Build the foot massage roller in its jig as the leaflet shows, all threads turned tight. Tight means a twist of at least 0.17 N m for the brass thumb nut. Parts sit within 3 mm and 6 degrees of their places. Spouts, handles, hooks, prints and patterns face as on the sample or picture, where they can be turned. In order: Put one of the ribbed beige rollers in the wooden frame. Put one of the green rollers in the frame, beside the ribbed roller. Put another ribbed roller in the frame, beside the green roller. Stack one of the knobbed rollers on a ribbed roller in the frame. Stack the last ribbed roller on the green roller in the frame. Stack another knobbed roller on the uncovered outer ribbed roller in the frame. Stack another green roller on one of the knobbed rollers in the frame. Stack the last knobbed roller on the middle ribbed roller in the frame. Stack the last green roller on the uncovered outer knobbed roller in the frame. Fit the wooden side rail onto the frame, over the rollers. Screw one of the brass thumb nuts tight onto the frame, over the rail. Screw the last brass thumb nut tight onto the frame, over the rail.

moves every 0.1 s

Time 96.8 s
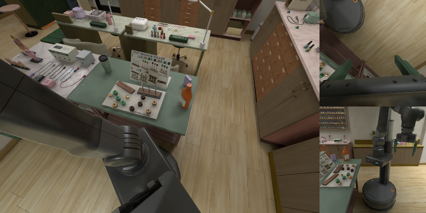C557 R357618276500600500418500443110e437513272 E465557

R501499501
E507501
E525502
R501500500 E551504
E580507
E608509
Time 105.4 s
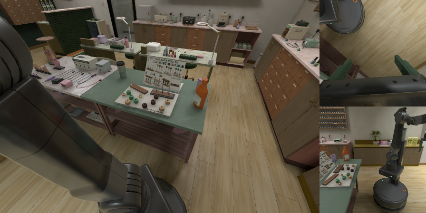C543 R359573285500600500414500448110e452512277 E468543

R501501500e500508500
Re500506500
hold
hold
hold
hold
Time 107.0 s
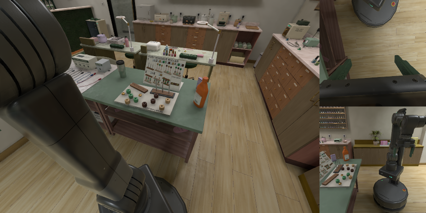C543 R382579321509600496468499405110e458509280 E468543

R529510545500478496500
R528511545501478495500
R528511545501479495500
R529511545500479495500
R529510545501479495500
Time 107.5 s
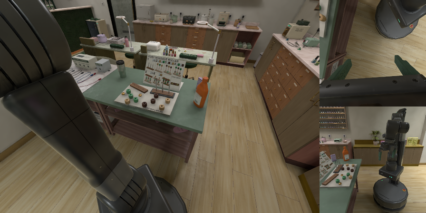C543 R397585345517598501509499400110e456509284 E468543

R528510545502479495500
R528510545502480495500
R528510546502480495500
R528510546503480494500
R528510546504480494500
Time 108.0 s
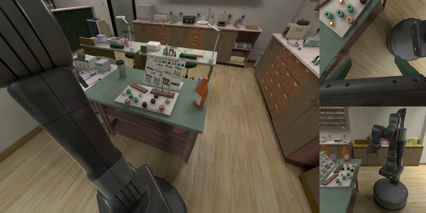C543 R413590370524596512545499411110e452511291 E468543

R528510546504480494500
R528510546504481495500
R527510546505481495500
R527510546506481495500
R527510546506481495500
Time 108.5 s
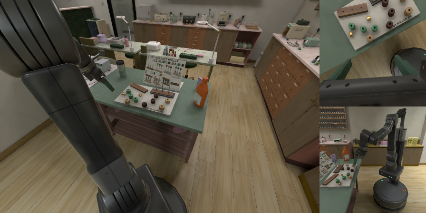C543 R426596392526593526571500430110e451512300 E468543

R526509547507481495500
R525509546507482496500
R524509544507483497500
R520507536506485497500
R513504525504489498500
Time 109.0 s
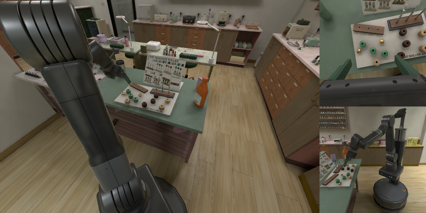C543 R440601417521587544591499458110e452515309 E468543

R506501513503495499500
hold
hold
hold
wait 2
R500499498
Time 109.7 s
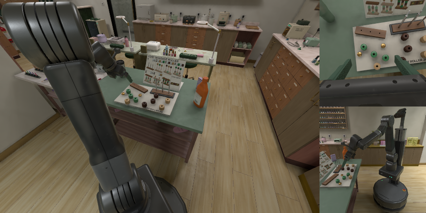C543 R441601419520587546592500460110e452515311 E468543

hold
hold
hold
R501509498500499500460
R501520496500499500460
R502533494500498500460
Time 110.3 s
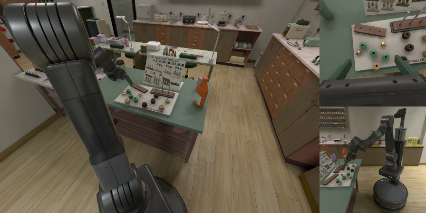C543 R441607418519586546592500461110e452516311 E468543

R502542492
R502546491500498500460
R502544492500498500469
R502535494500498501500
R501524495
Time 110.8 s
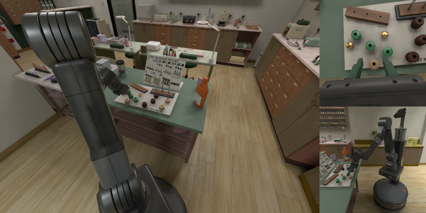C543 R442630414517587547594500465049e449519319 E468543

R501511496
hold
R500499499
hold
R500501499
R500510499
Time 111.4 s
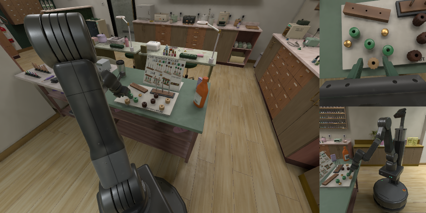C543 R442632414517587547594500465049e449520321 E468543

R500519499
R500523499
R500522499500500500460
R500513499500500500460
R500504499500500500460
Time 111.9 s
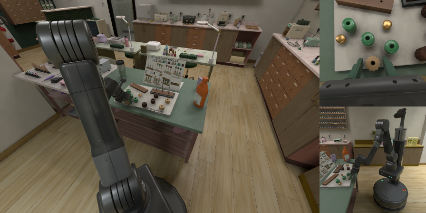C543 R442642414517587546594500465048e446524327 E468543

hold
R500499499501500500461
hold
R500499499500500500500
hold
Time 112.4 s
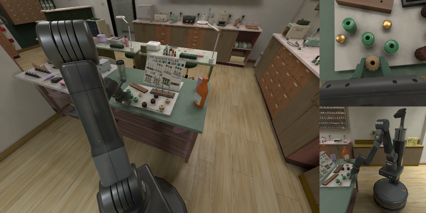C543 R442642414517587547594500465033e446524327 E468543

hold
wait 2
R500488499
R501475500
R505461502
R510454506
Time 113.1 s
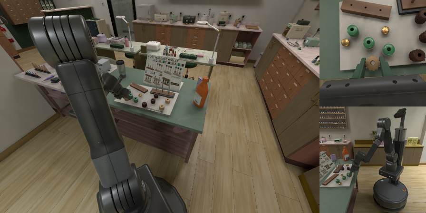C543 R443633414517587547594500465033e449520321 E468543

R520456512
R530463518
R536468522
R538470523
R539473524
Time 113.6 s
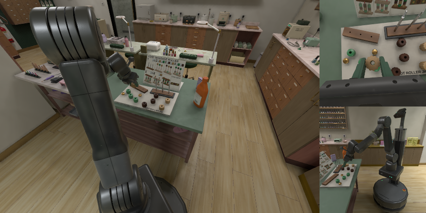C543 R459613424517587547594500465033e457517317 E468543

R540475524
R542478525
R543483526
R543491526
R541498525
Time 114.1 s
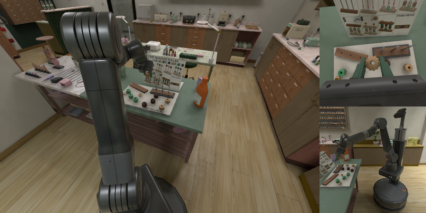C543 R481603439517587547594500465033e464520325 E468543

R533504520
R523506514
R511503506
hold
R500498498
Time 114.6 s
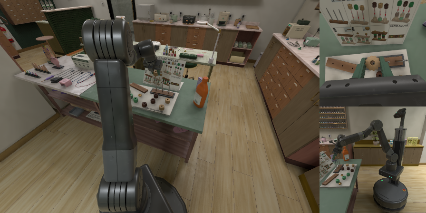C543 R492606445517587547594500465033e468524332 E468543

hold
R499500499
R498505499
R498511498
R499518498
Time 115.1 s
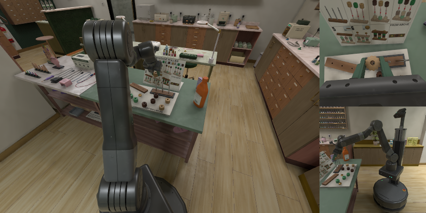C543 R492607446517587547594500465033e468524333 E468543

R500524498
R500527499
R500526499
R499526498
R499528499
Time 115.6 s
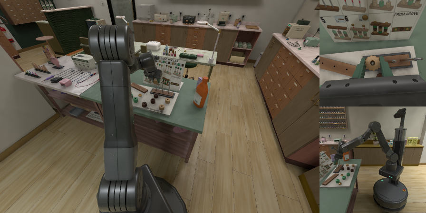C543 R492623445517587547594500465033e467528338 E468543

R500526499
R500526499
R500523499
R500519499
R499513499
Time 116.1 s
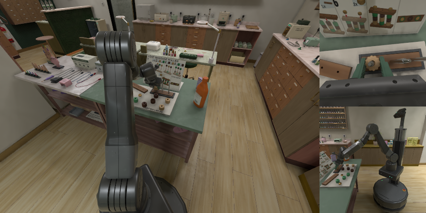C543 R492636445517587547594500465033e468532344 E468543

R499510498
hold
R500501499
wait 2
R500501499500500500510
R500501499500500500507
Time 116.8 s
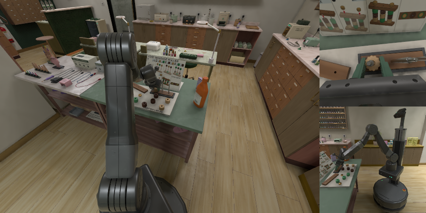C543 R492639445517586547594500465033e468533345 E468543

hold
hold
hold
hold
R498495495
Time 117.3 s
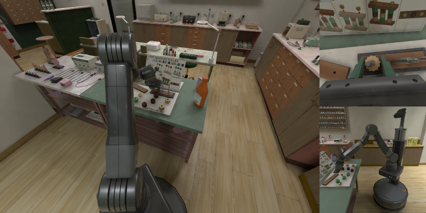C543 R492639445517587547594500465040e468533345 E468543

R495491487
R488485481500500500508
R477480479
R467480485
R459483496
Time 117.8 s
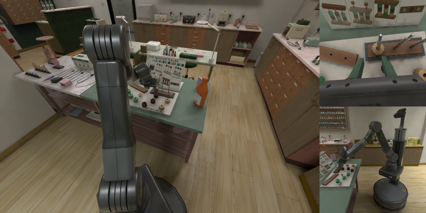C543 R482631437517587547594500465048e463527336 E468543

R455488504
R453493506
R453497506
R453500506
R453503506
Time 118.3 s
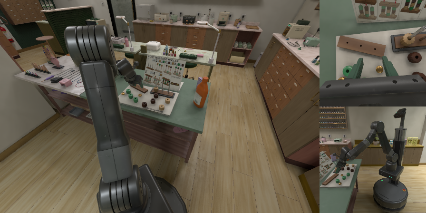C543 R457629440518587547594500465048e453528336 E468543

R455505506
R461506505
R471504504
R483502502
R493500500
